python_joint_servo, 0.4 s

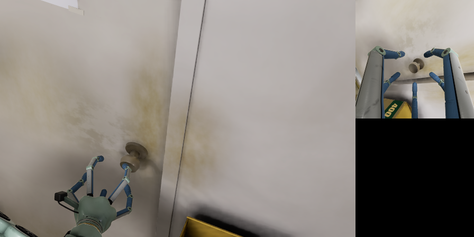R joints 69 22 31 29 73 14 -105, 364 -418 1136, 87 -23 -43, -19 -97 14, 92, tips 0 -54 192, 48 -16 192, 30 41 192, -30 41 192, -48 -16 192. Torso joints 431. Camera -385 -413 2437, 57 -12 -81, -11 -99 8
arm.servo_j([1.210, 0.383, 0.533, 0.504, 1.276, 0.236, -1.832])
arm.gripper.move(0.092)
arm.move_thumb(0.000, -0.054, 0.192)
arm.move_index(0.048, -0.016, 0.192)
arm.move_middle(0.030, 0.041, 0.192)
arm.move_ring(-0.030, 0.041, 0.192)
arm.move_little(-0.048, -0.016, 0.192)
torso.move(0.431)

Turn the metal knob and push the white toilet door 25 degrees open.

arm.servo_j([1.166, 0.383, 0.558, 0.500, 1.302, 0.229, -1.837])
arm.gripper.move(0.088)
arm.move_thumb(0.000, -0.050, 0.192)
arm.move_index(0.047, -0.015, 0.192)
arm.move_little(-0.047, -0.015, 0.192)
